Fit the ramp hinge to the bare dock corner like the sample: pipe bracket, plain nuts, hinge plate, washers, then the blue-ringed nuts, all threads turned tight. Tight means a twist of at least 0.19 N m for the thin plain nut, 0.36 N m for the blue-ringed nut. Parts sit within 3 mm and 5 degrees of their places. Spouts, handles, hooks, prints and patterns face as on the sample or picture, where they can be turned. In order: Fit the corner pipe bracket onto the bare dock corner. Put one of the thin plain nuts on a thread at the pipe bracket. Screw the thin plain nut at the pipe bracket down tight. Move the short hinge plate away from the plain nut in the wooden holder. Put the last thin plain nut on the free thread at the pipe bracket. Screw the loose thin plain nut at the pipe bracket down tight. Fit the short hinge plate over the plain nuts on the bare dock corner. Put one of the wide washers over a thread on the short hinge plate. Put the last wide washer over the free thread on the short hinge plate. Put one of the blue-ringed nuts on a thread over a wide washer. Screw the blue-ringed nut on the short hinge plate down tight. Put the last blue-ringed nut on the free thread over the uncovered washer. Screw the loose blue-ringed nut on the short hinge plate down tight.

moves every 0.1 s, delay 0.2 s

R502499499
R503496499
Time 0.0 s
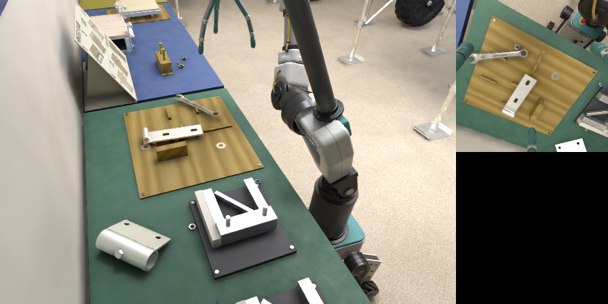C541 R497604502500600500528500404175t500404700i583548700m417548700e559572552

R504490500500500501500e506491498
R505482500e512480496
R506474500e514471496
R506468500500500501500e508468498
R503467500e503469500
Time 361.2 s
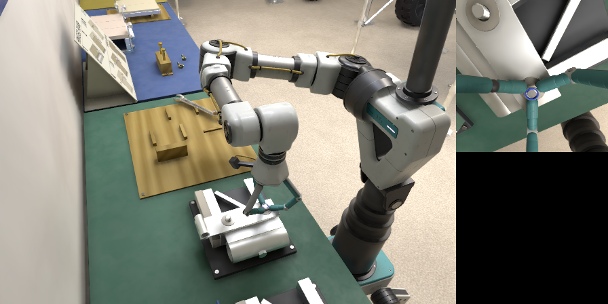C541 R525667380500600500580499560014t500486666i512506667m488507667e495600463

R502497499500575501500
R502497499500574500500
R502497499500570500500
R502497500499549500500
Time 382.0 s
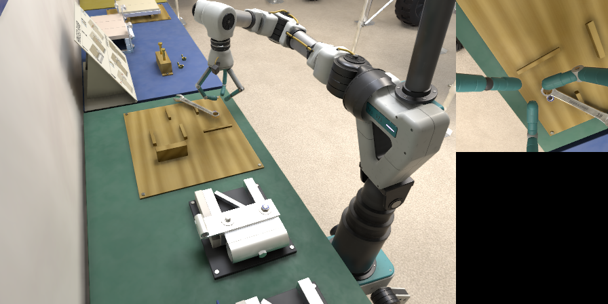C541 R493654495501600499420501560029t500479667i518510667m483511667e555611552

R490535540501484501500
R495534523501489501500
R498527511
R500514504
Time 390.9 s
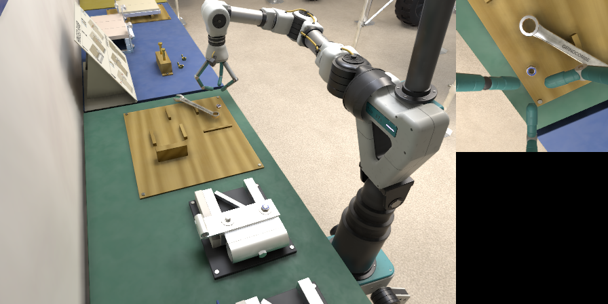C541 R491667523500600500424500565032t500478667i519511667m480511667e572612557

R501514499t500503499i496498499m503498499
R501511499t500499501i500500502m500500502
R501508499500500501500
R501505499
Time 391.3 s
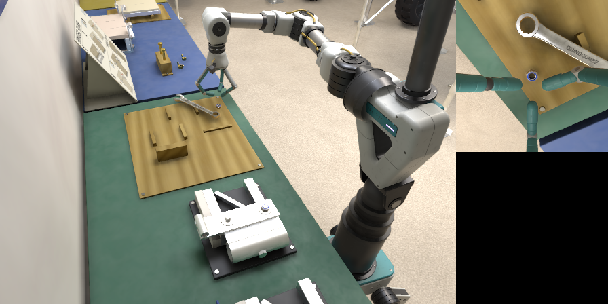C541 R491673523501600500425500567026t500480666i516510666m483510666e573612557

R501503499i501500500
hold
hold
hold
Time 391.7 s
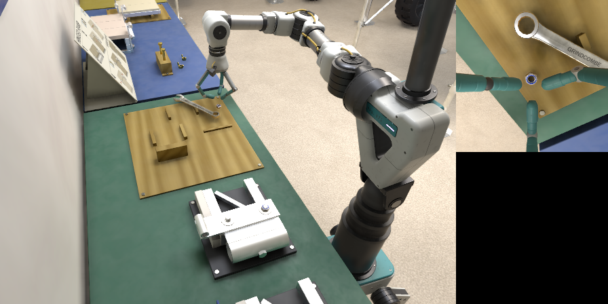C541 R491675523500600500425500567028t500479667i518510667m483510668e574612557

R502502500500506500500
R502506500500513500500
R502512501500523500500
R502516501500529500500
R502521501500523500500
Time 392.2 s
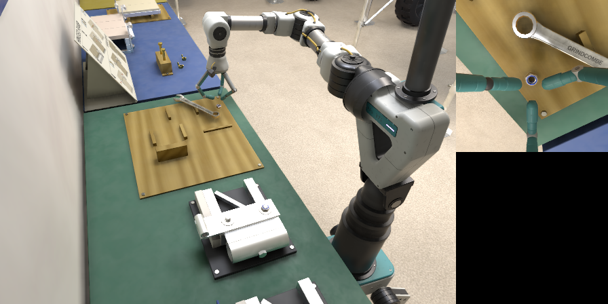C541 R492676523500600500432500573028t500479667i518510667m483510668e574611557

R502523500
R502520500
R501513500
R501506500
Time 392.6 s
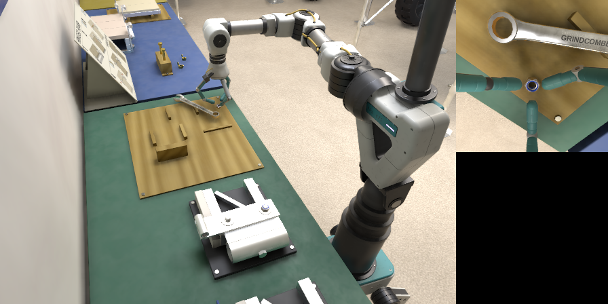C541 R492684524500600500451500587028t500479667i518510667m483510668e575611557

hold
hold
Rt500502501i498499500m502498500
R501499499t500504501i496498500m504497500
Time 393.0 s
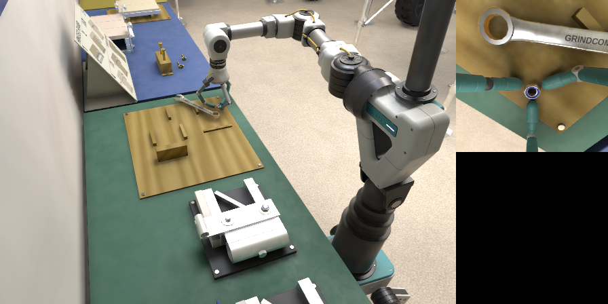C541 R492687524500600500451500587028t500479667i518510667m483510668e575611557

Rt500504500i496498500m504497500
Rt500505500i496498500m505498500
Rt500505500i496498500m505498500
Ri496498500m505498500
Rt500501499i498499498m502498498
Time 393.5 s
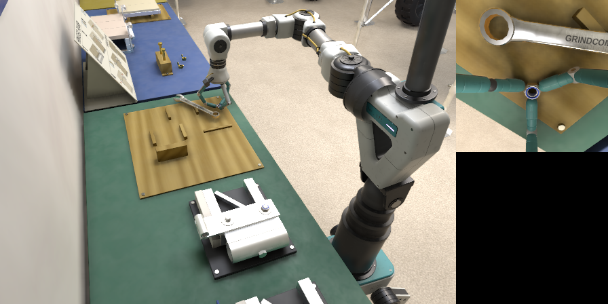C541 R492686524500600500451500587017t500485667i513508667m488507668e575611557

Rt500503497i494497496m505496496
Rt500507495i491495494m509495493
hold
Rm509495495
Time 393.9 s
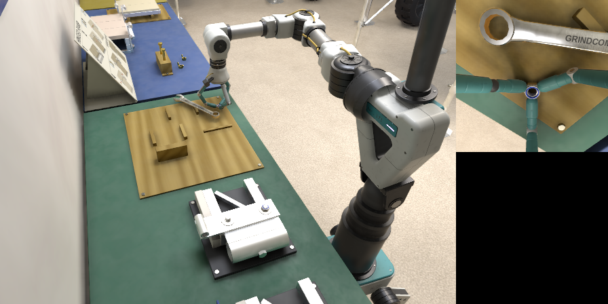C541 R492687524500600500451500587015t500486666i512507667m489506667e575611557

hold
hold
R501493498
R501485498
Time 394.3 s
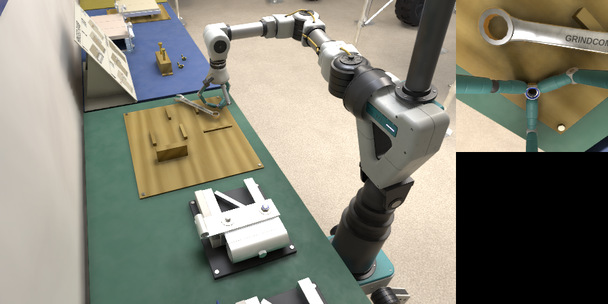C541 R492687524500600500451500587014t500487666i512507667m489506667e575611557

R501473496e498503500
R501462495e497504500
R501448492500496500500
R502438488500491500500
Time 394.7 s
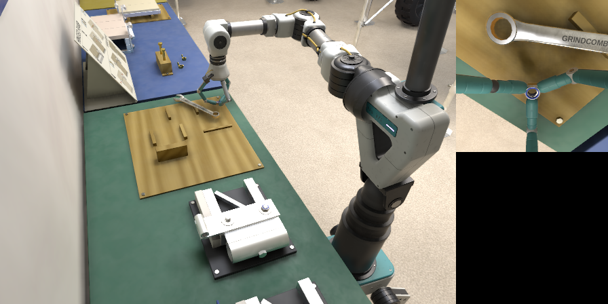C541 R492679523500600500451500587014t500487666i512507667m489506667e575612557

R503436475500484500500
R503441460501479500500
R504458443501475500500
R504474431501473499500
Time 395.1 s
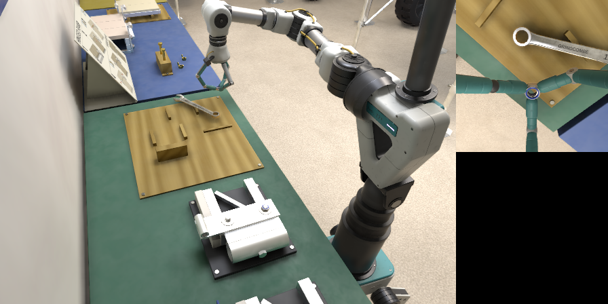C541 R492659516499600500438500578014t500487666i512507667m489506667e568611556

R505489425500472499500
R505495423500472499500
R505498423499471500500
R505499422499471500500e448497473
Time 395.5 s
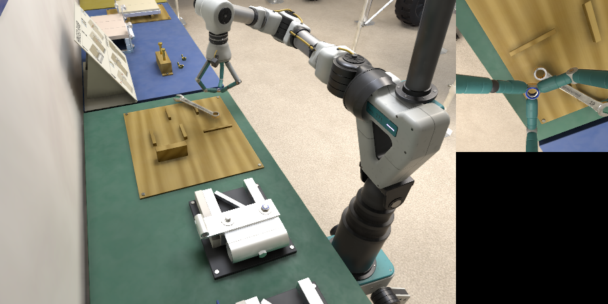C541 R494652492500600501416499554014t500487666i512507667m489506667e552610551

R505499422499470500500
R505499423500469500500
R506499423500469500500
R505499423499469500500t500505498i491495495m509496495e447498452
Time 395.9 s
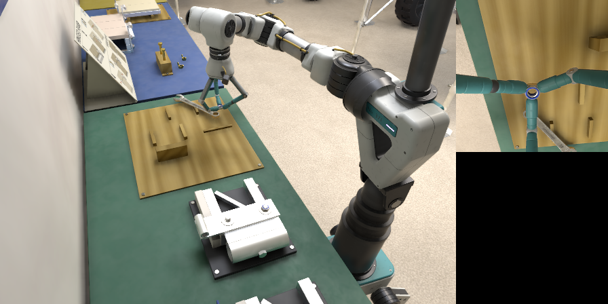C541 R495652465500600501402500520014t500487666i512507667m489506667e532609539

R505499423499469500500e452489449
R505499423499469500500e456486446
R505498423499470500500e460482442
R506499423499471500500e465480441
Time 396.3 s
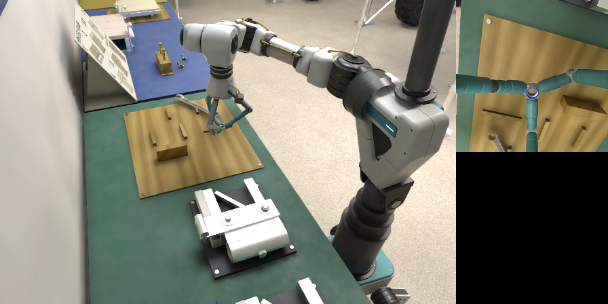C541 R497652438500600501402500482014t500487666i512507667m489506667e514606520

R505499423500472500500e468483437
R505498423500473500500e472487435
R505498423499474500500
R505500423499476500500
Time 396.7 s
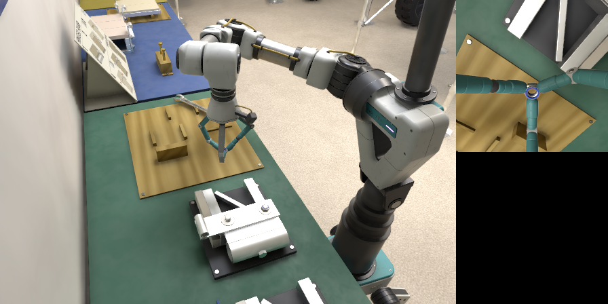C541 R498652411500600501413501450014t500487666i512507667m489506667e501599496

R506503424499479500500
R506508427499481501500
R505516439499484501500
R504522454499486501500
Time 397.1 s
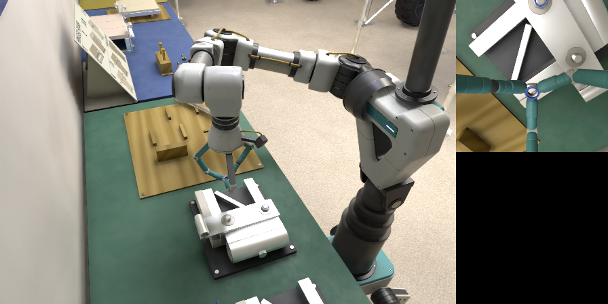C541 R500654384501600501430501429014t500487666i512507667m489506667e495599470

R502522472
R501518486
R501511494
hold
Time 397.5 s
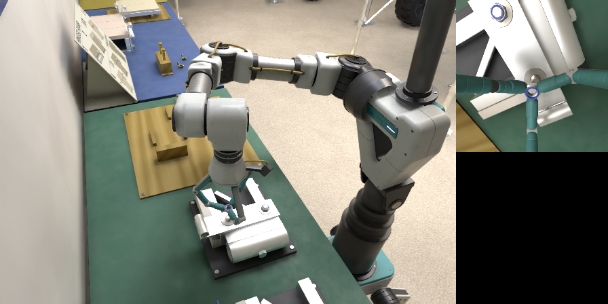C541 R501661372500600500439500420014t500487666i512507667m489507667e495602459

hold
hold
hold
hold
hold
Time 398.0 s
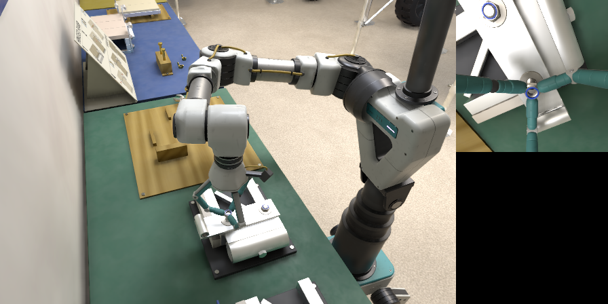C541 R501663372500600500439500421014t500487666i512507666m489507667e494603459

R502499500
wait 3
R501500499
R501501499
R501503500
R501505500
R501506500
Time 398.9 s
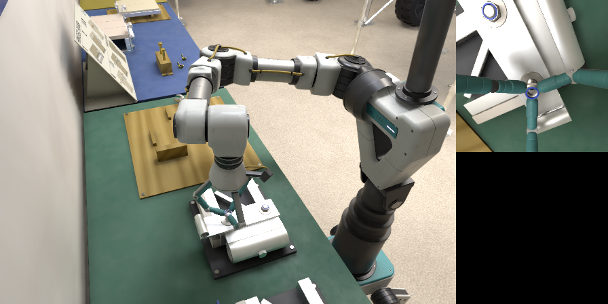C541 R501663372500600500439500421014t500487666i512507666m489507667e494603459

R501506499
R501505499500499500500
R502505499
R502505499
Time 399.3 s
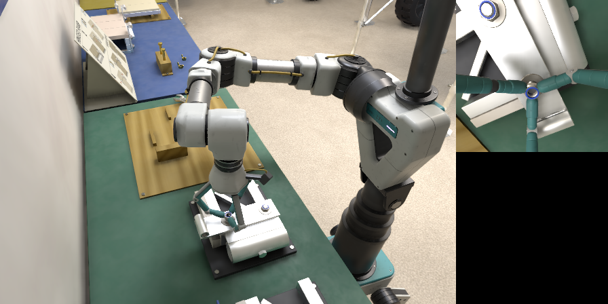C541 R501666372500600500439500420014t500487666i512507666m489507667e494605459

R501499499
hold
hold
hold
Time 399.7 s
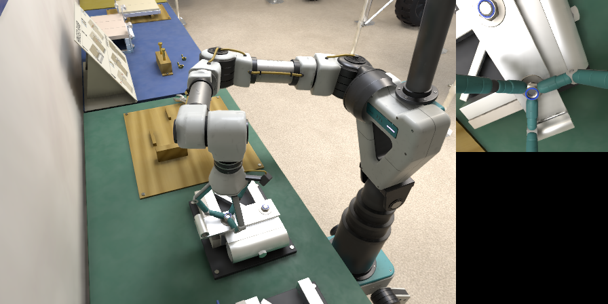C541 R501666372500600500440500420014t500487666i512507666m489507666e494605459

Rm508495496
hold
R502499500500501500500
R502500500500507500500
R502500499500515500500
R502501499500528500500
R502502499500539500500
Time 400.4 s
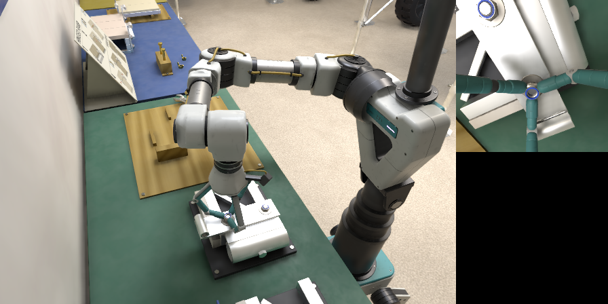C541 R501666372500600500437500423014t500487666i512507666m489507666e494605460

R502502500500549500500
R502501500501554500500
R502501499501557500500
R502501499500558500500
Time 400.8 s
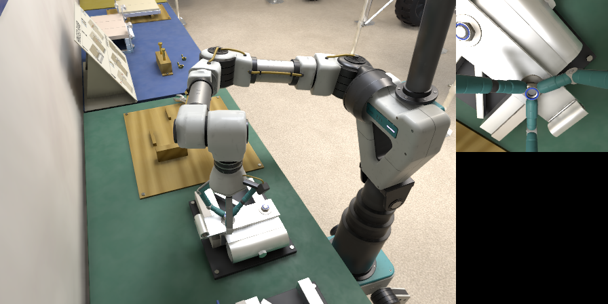C541 R501666372500600499408500460014t500487666i512507666m489506666e494605460

R502501499500558500500
R502501499500558500500
R502501499500558500500
R502501499500558500500
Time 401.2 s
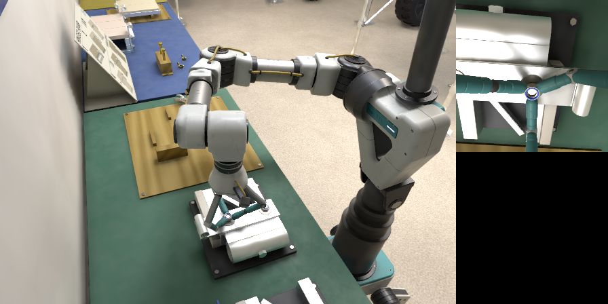C541 R501666372500600500404500528014t500487666i512507666m489506666e494604460

R502500499500558500500
R502501499501558500500
R502501499501558500500
R502501499500558500500
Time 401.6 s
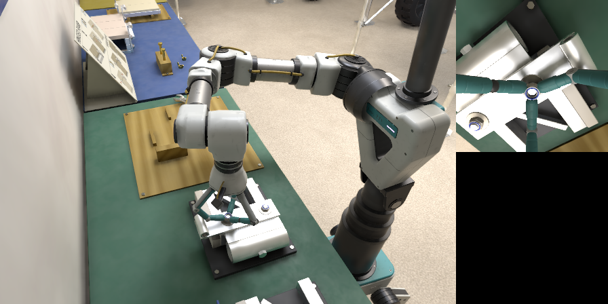C541 R501666372500600500444500583014t500487666i512507666m489506666e494603460

R502501499500558500500
R502501499500558500500
R502501499500557500500
R501501499500557501500
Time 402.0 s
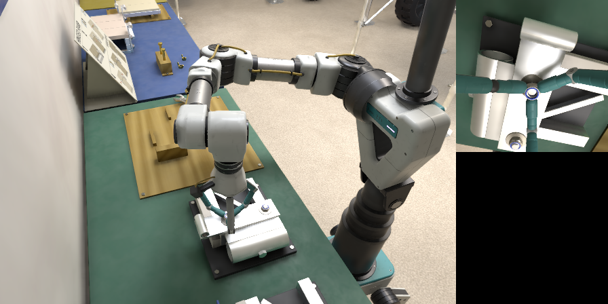C541 R501666372500600500510500600014t500486666i512507666m489506666e494603460

R501501500500558501500
R501501500501558500500
R501501500500558500500
R501501500500558500500
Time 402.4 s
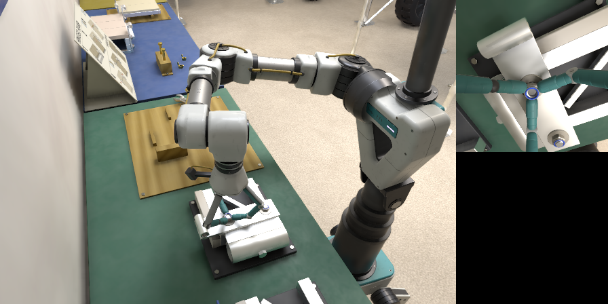C541 R501666372500600500571501571014t500486666i512507666m489506666e495602460

R502501500500558500500
R502501500500558500500
R502501500500558500500
R502501500500558500500
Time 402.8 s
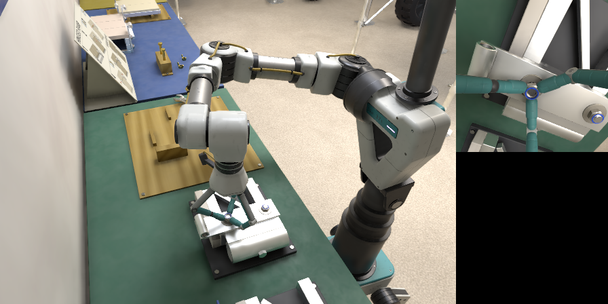C541 R501666371500600500600500509014t500486666i512507666m489506666e495601460

R502501500500558500500
R502502500500558500500
R502501500500558500500t500507497i492497497
R502501500500552500500
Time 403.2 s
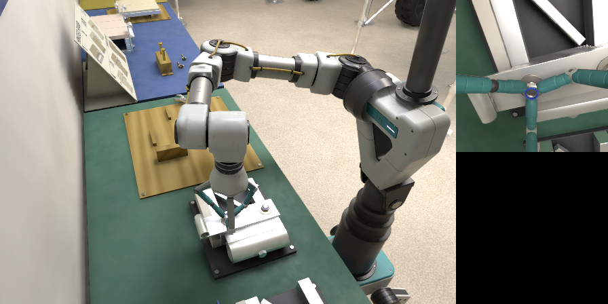C541 R501666371500600500582500443014t500486666i512506666m488506666e495599460

R502501500500535500500
hold
hold
hold
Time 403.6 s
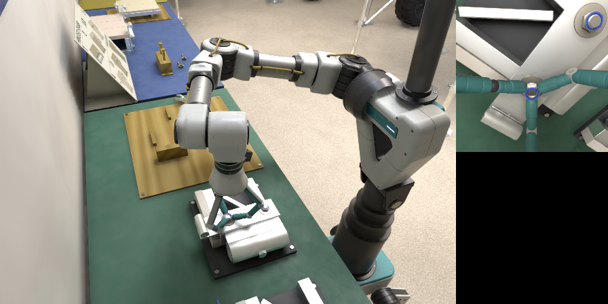C541 R501666372500600500541500409014t500487666i512507666m488506667e495598460

hold
R501499499
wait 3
R502500500500497500500t500504498i493497497m507496497
R502501500500492500500t500501499i498499499m503499499
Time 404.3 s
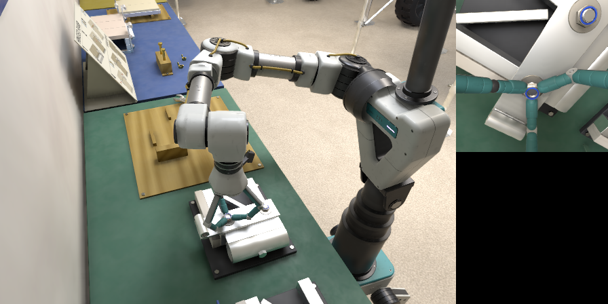C541 R501666372500600500539500408014t500487666i512507666m488506667e495598460

R502501500500476500500t500499500i501500500m500501500
R502501500501459500500t500499500i501500500m499501500
R502500499501443500500t500498500i502501500m499501500
R502500499500433500500t500498500i502501500m499501500
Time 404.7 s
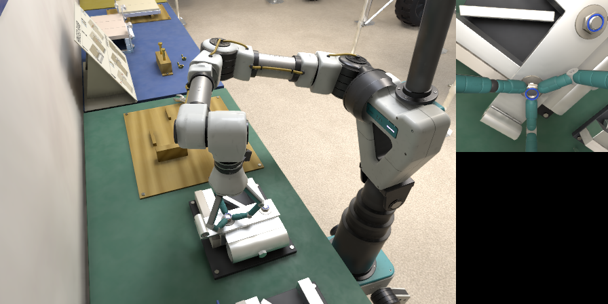C541 R501667372500600500560500420017t500485666i512508667m487507667e495599460

R502499499500428500500t500497500i503501500m499502500
R502499500500426500500
R501499499500425501500
R501499499500425501500m499501500
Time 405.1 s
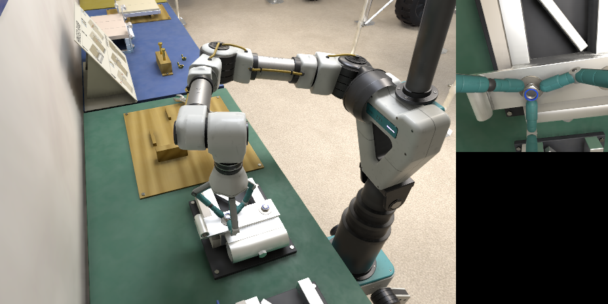C541 R501667372501600500600499490023t500482666i515509667m485509667e495602460

R501499500500425501500t500500501i500500501
R501499500500426500500i501500501m499500500
R501499499500426500500t500499501m499500500e500503501
R501499499500426500500
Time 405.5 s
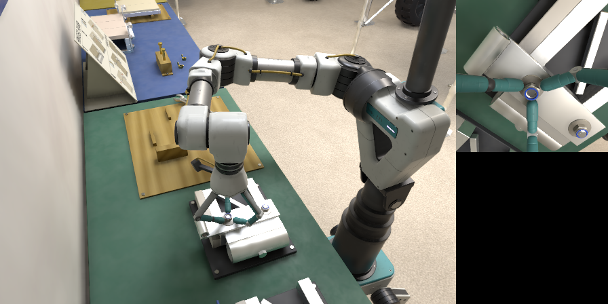C541 R501667372500600500570500572024t500482667i516509667m484510667e494604460

R501499499500425500500
R502499499500425500500
R501499500500425500500
R501499500500426500500
